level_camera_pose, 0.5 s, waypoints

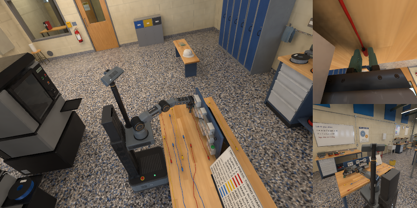R 205 1305 1378, -1 94 35, -100 0 -4, 20. Base. Camera 1327, -10 65 75, 99 15 0
R551826595499594535400500496020 B500500500

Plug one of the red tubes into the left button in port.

R551828593499594535400500497020
